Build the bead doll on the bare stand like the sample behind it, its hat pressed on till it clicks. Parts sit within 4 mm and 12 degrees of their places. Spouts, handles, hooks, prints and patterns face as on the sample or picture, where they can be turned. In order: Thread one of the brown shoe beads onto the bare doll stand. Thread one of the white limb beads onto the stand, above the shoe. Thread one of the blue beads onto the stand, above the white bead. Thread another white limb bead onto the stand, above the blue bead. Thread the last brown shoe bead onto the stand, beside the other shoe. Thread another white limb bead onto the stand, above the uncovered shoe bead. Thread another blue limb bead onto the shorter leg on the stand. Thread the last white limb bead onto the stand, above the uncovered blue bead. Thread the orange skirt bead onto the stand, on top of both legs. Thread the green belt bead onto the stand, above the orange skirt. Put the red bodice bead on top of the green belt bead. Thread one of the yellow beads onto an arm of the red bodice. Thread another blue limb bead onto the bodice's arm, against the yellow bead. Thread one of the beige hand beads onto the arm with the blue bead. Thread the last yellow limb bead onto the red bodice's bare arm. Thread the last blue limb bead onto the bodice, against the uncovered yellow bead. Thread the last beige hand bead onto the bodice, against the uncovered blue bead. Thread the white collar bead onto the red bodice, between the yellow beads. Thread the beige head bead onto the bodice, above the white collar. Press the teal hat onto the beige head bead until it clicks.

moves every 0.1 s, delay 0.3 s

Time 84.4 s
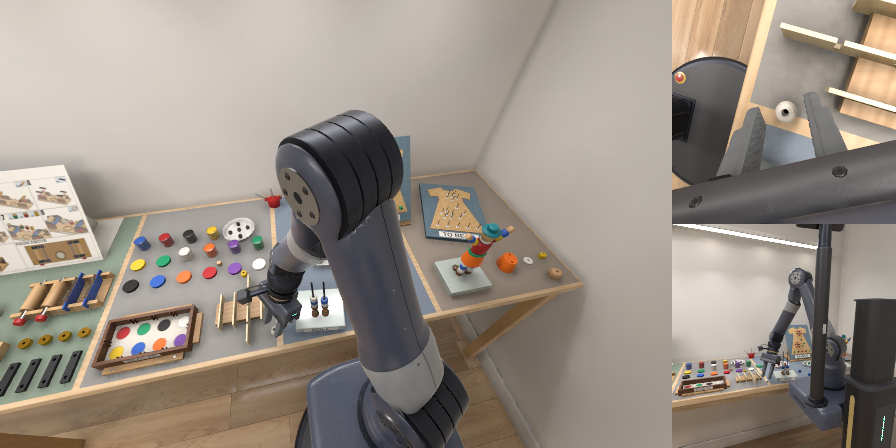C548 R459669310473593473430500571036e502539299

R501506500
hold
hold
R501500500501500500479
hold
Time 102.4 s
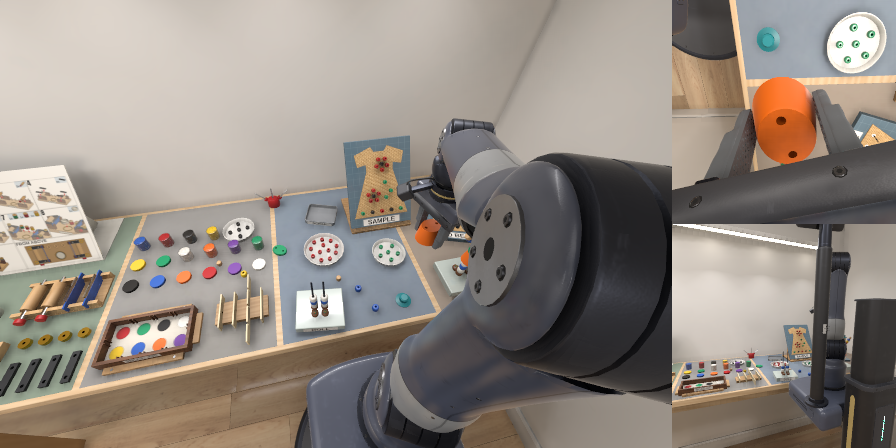C548 R545615341501600500459501591049e532527262

R439515484500514501500
R441515485500511501500
R445516486500509501500
R456516489500506501500
R467514492500503501500
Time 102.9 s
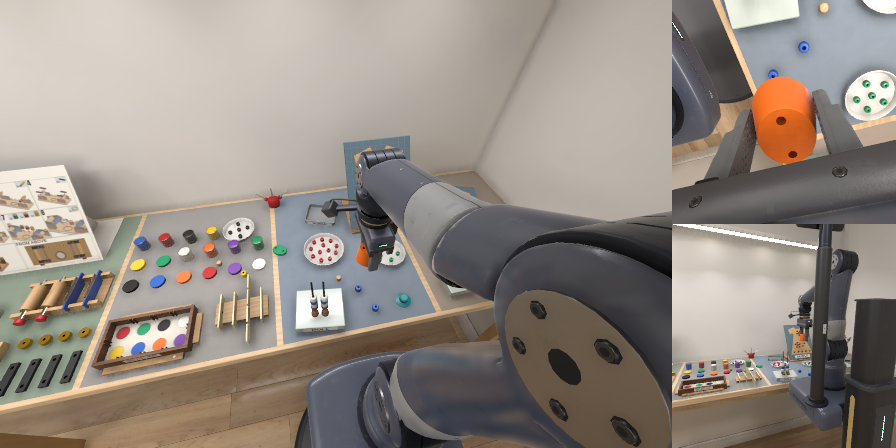C548 R512623332501600500484500599049e536527260

R479513495
R488512497
R495507499
hold
hold
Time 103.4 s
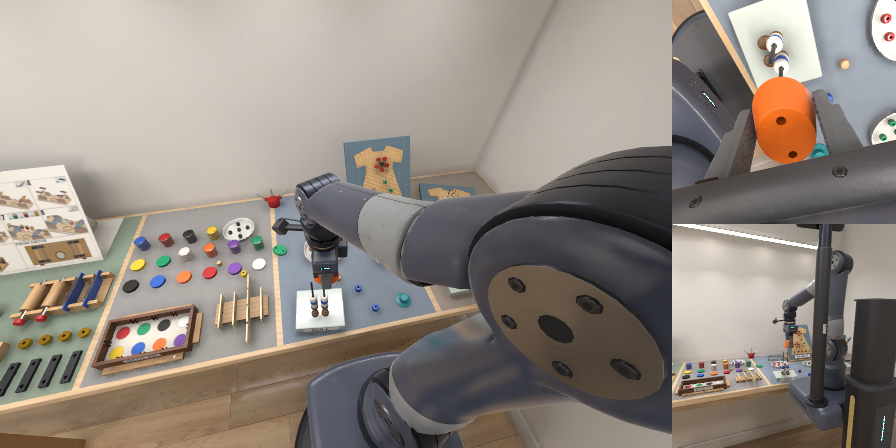C548 R493631326501600500492500600049e533526267

hold
hold
hold
R502500501
hold
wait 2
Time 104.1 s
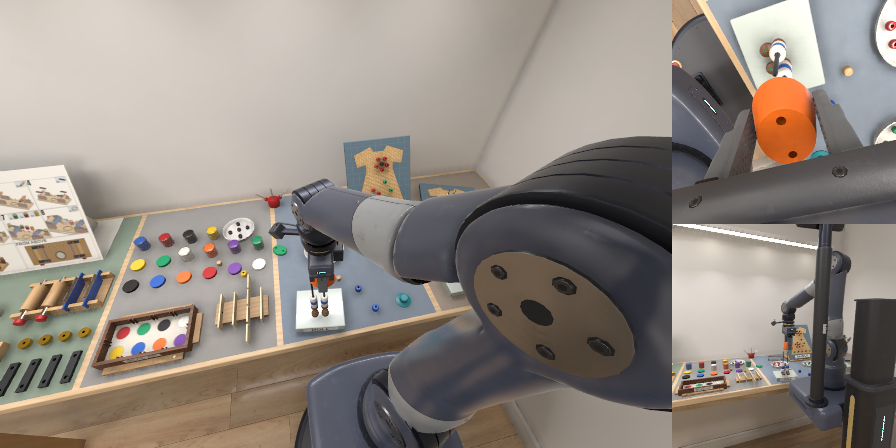C548 R492632326500600500492500600049e533526267

R500500500501500500500
R498501500502500500500
R496501499502500500500
R496501499503500501500
R496501500
R496501500502500500500
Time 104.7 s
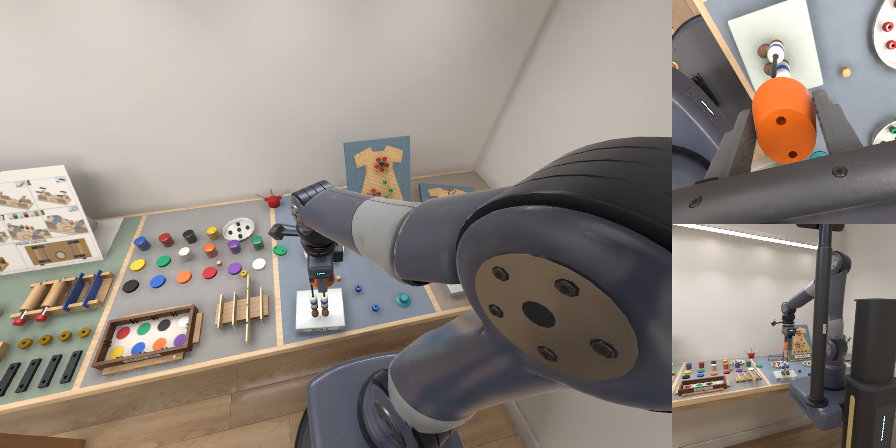C548 R491632326500600502492498600049e533526267

R496502500501500500500
R496502499
R498503500
R499504500
R500504500
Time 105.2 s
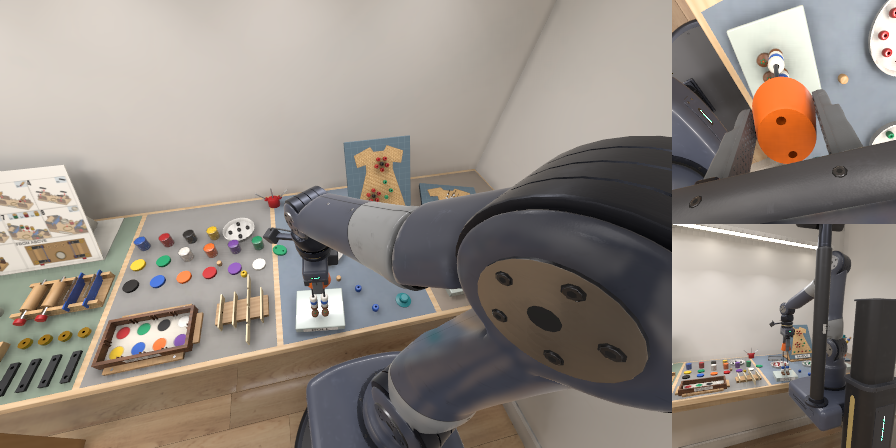C548 R489633325500600505492495600049e533526267

R501504500
R501504500
hold
hold
hold
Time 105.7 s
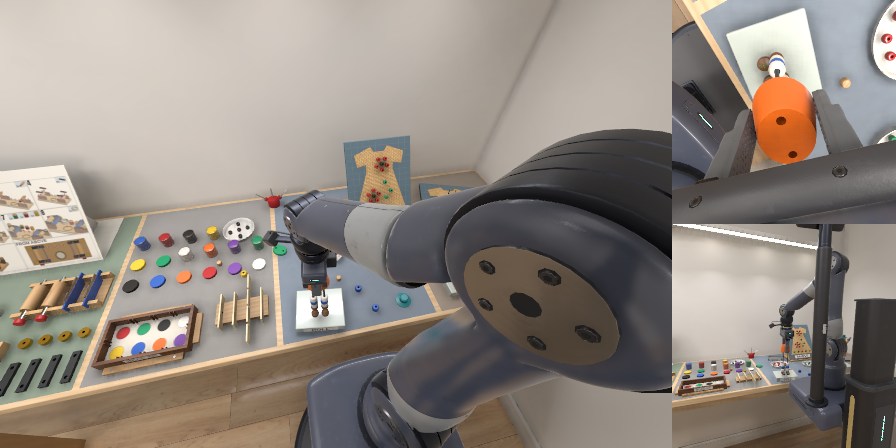C548 R489636326500600505492495600049e532527269

R501506500
R501513500
R500520500
R500524500
R501525500
R501521500
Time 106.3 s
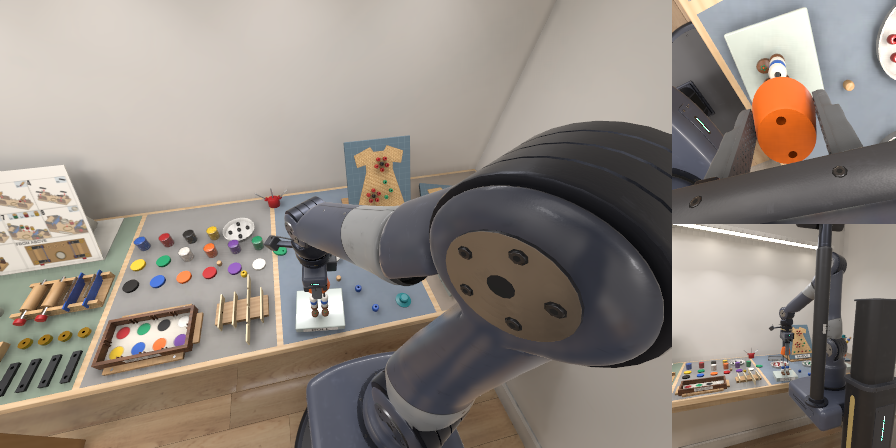C548 R489641326500600505492495600049e529527272

R501515499
R501511499500500500510
R500506500500500500506
hold
hold
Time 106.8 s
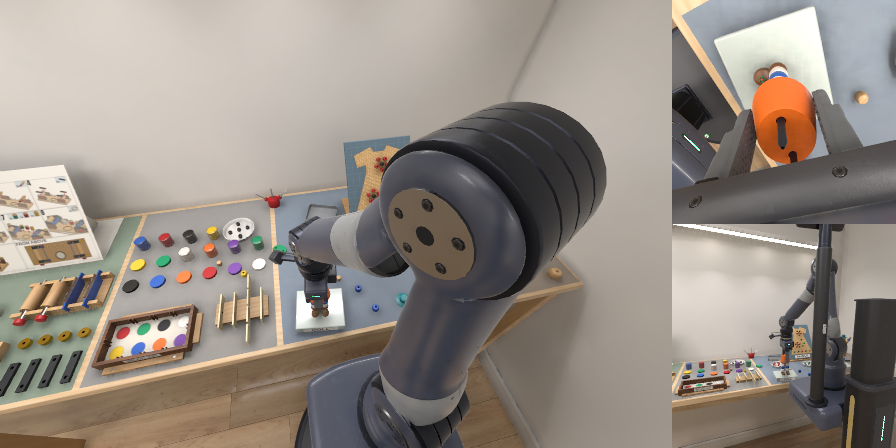C548 R489652325500600505492495600050e523528280

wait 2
R501493500
R501486500
R501478500
R498470501501501501497
R490462505501503504500
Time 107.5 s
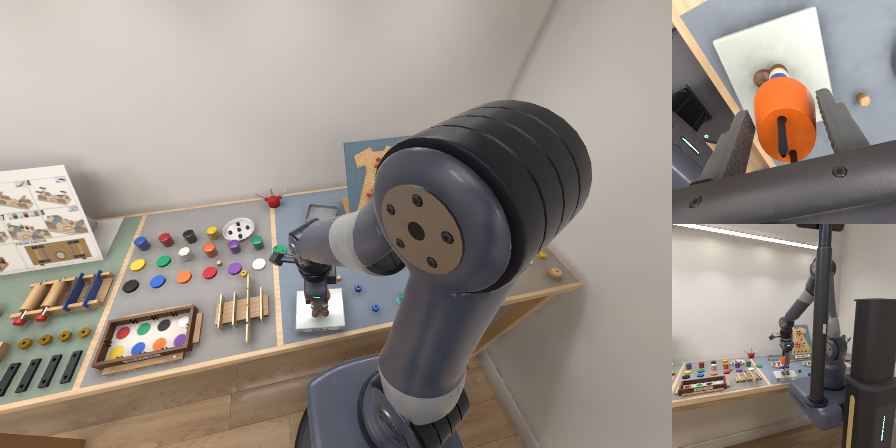C548 R489651325500600505492495600055e524528278

R480459511502506507500
R466478520503509510500
R454500528502511511500
R451517535502511512500
R456524539502510513500
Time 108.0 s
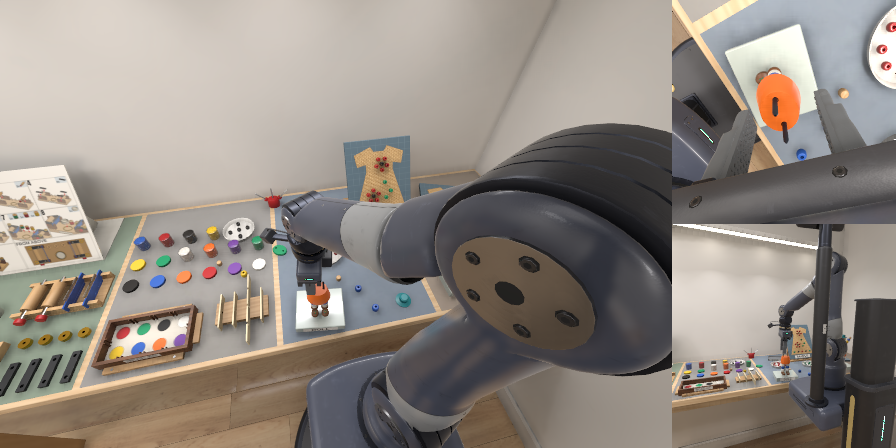C548 R482633329492599508499492600052e530527271

R465527544502511513500
R473527549502511513500
R481528554501511514500
R489528554501510514500
R493533550501510513500
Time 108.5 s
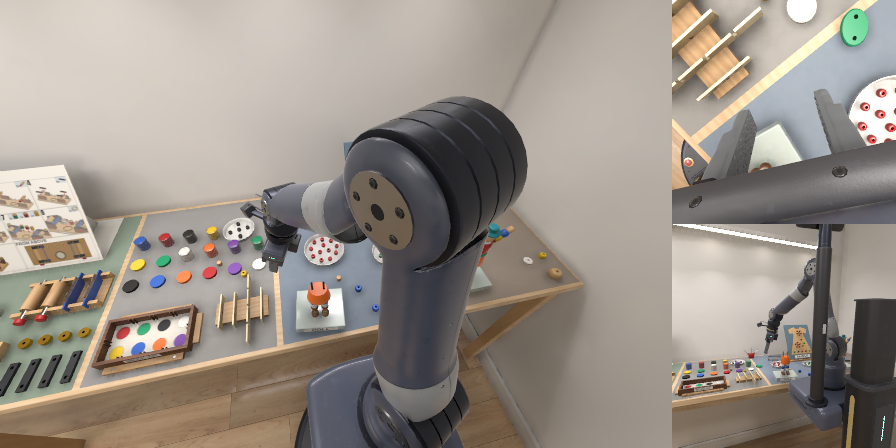C548 R458643349472595514521492597052e513533293

R495536540500509512500
R498536527500506509500
R500531514501504505500
R501523505
R501516501
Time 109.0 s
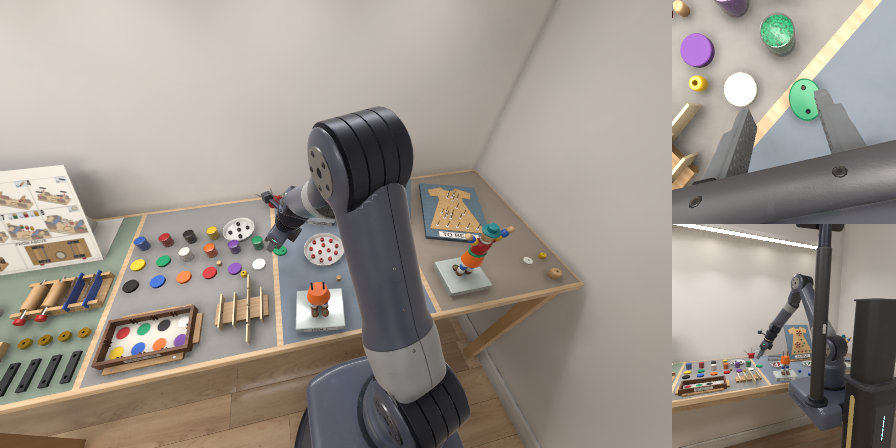C548 R451661374454587519539500592052e506546316

R501508500
R501502500
hold
hold
R501500499
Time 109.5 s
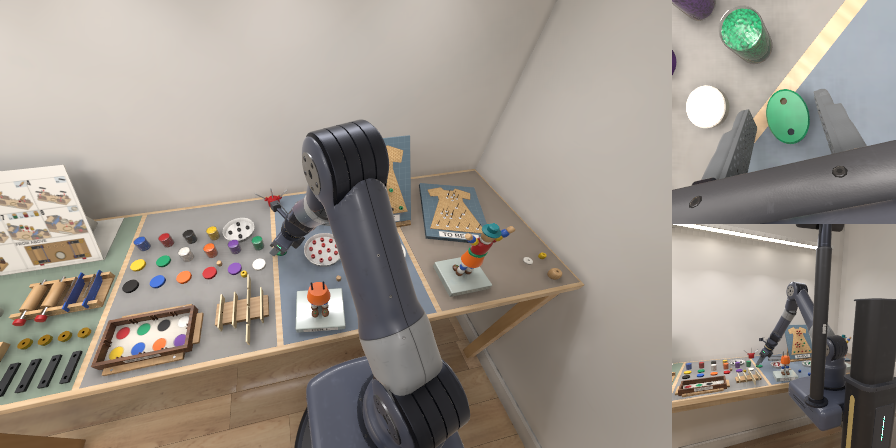C548 R451670376452585521541501591052e504551321

hold
R501501499
R500505499500501501500
R500508499500501501497
R500508500
R500505500
hold
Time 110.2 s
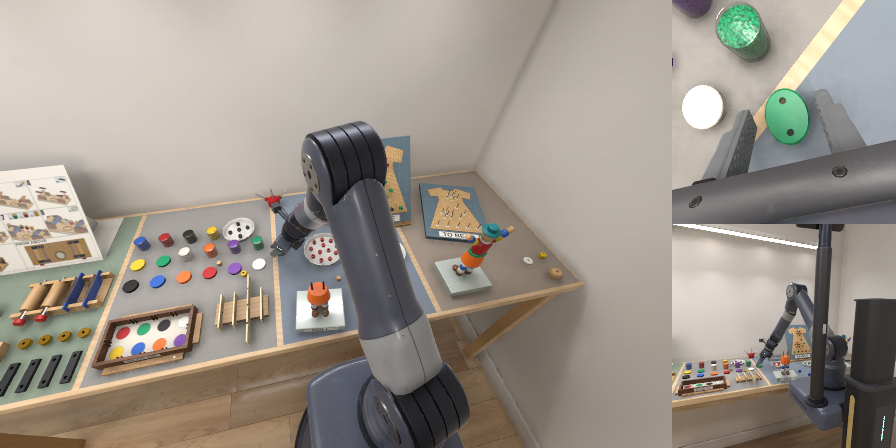C548 R451673376451585521542501591050e503552322

hold
R501500499500500500480
hold
hold
hold
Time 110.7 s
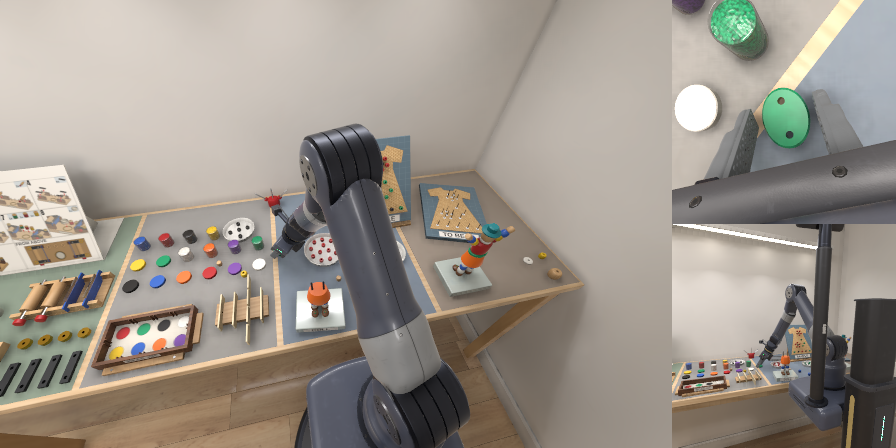C548 R451675376451585521542501591041e502553323

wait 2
R501492500
R501485499
R502476497500499500500
R505468494500497500500
R511460486500493499500
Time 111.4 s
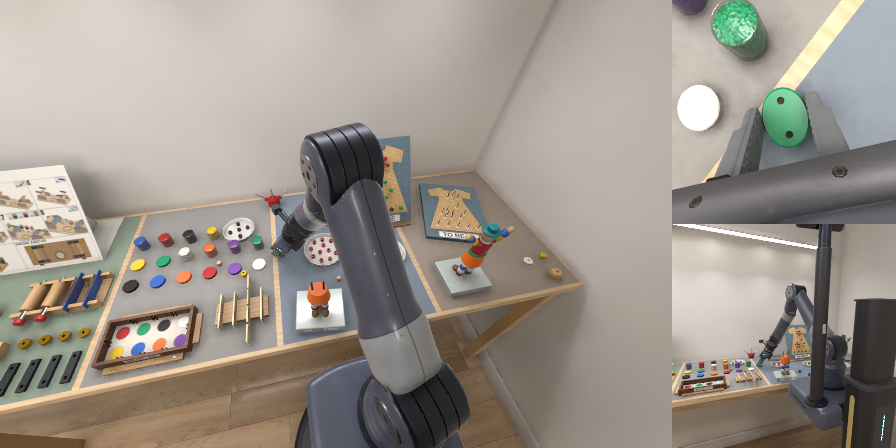C548 R451672376451585521542501591038e503551322

R518455477499490499500
R525455469499489499500
R530459462499488499500
R533465457499487500500
R535469455500487500500
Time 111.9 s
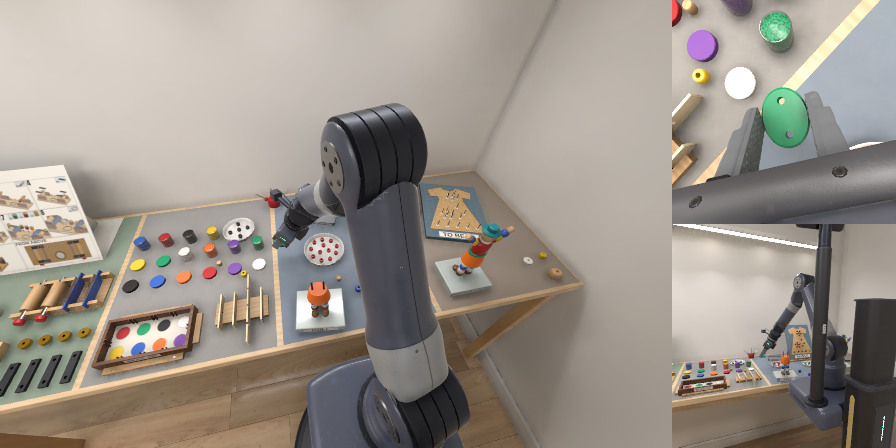C548 R458650367450585514529501596038e514538306

R537472454500488500500
R537475453499488501500
R537479453499487501500
R535484455499488501500
R528493463499491501500
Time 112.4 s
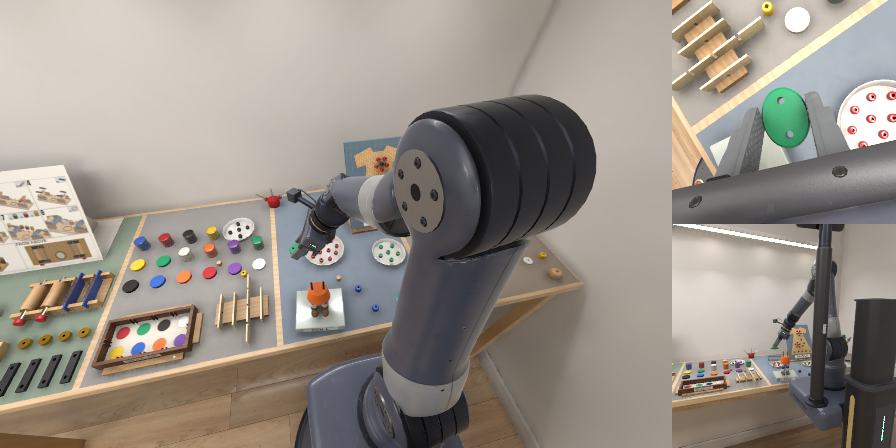C548 R478633344448585503507501600038e529528280

R522500471500494500500
R514507483500497500500
R506511493
R502508498
hold
